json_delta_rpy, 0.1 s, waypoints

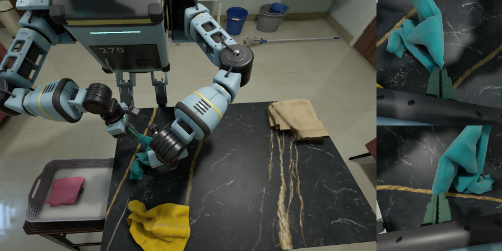R 430 36 845, 0 31 -95, 100 -1 -1, 2. L 545 161 845, -28 -8 -96, -29 96 1, 2. Base. Camera 849 206 1471, -58 5 -81, 7 100 1

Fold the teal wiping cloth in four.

{"right": {"position": {"x": -0.7, "y": -10.0, "z": 30.0}, "rotation": {"roll": 0.7, "pitch": -0.1, "yaw": 0.2}, "grip": 0.01}, "left": {"position": {"x": -10.0, "y": 0.7, "z": 30.0}, "rotation": {"roll": 0.2, "pitch": -0.6, "yaw": 9.7}, "grip": 0.00}, "base": {"forward": 0.1, "left": 0.5, "turn_left": 0.0}}
